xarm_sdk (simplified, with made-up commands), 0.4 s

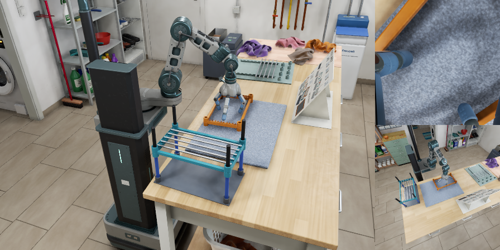R 173 -457 919, 0 0 -100, 2 -100 0, 92, tips 0 -56 158, 124 0 139, 0 56 157, -124 0 138. Base. Camera -1307 -818 1812, 78 32 -55, 35 -93 -4
arm.set_servo_cartesian([173.1, -456.5, 919.3, 180.0, 0.0, 1.2])
arm.set_gripper_position(489)
arm.move_thumb(0.0, -55.7, 157.6)
arm.move_index(123.6, 0.0, 138.6)
arm.move_middle(0.0, 55.5, 157.4)
arm.move_ring(-123.8, 0.0, 138.3)
base.move(0.0, 0.0, 0.0)

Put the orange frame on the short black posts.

arm.set_servo_cartesian([173.1, -459.9, 924.3, 180.0, 0.0, 0.9])
arm.set_gripper_position(805)
arm.move_thumb(0.0, -84.8, 157.7)
arm.move_index(123.6, 0.0, 138.1)
arm.move_middle(0.0, 86.4, 157.4)
arm.move_ring(-123.5, 0.0, 138.2)
base.move(-0.3, 0.0, 0.0)
